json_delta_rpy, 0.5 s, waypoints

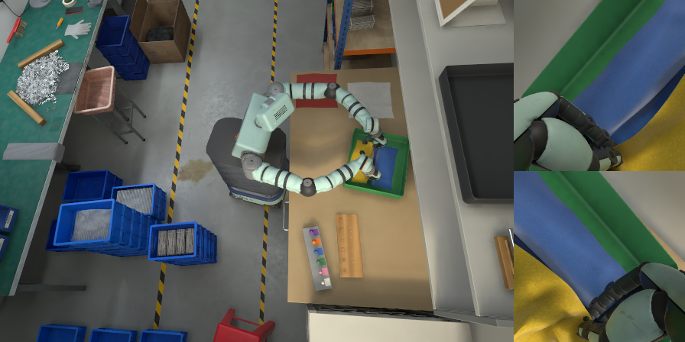R 731 -91 35, -16 0 -99, 99 0 -16, 0, tips 15 30 103, 18 43 103, 3 37 105. L 733 94 36, -15 0 -99, -99 0 15, 0, tips 16 -31 104, 18 -42 105, 4 -33 103. Base. Camera 503 -732 1592, -22 32 -92, 95 28 -13

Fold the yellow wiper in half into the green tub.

{"right": {"position": {"x": 5.2, "y": 0.0, "z": -8.5}, "rotation": {"roll": -0.1, "pitch": 0.7, "yaw": 0.0}, "thumb": {"thumb_x": 1.2, "thumb_y": 26.3, "thumb_z": -13.3}, "index": {"index_x": -1.1, "index_y": -15.2, "index_z": -8.3}, "middle": {"middle_x": 1.4, "middle_y": -10.2, "middle_z": -6.5}}, "left": {"position": {"x": 5.1, "y": -0.4, "z": -9.3}, "rotation": {"roll": 0.1, "pitch": 1.2, "yaw": 0.0}, "thumb": {"thumb_x": 1.5, "thumb_y": -30.2, "thumb_z": -16.1}, "index": {"index_x": -2.3, "index_y": 21.4, "index_z": -12.2}, "middle": {"middle_x": 0.8, "middle_y": 6.1, "middle_z": -4.7}}, "base": {"forward": -0.1, "left": 0.1, "turn_left": 0.0}}
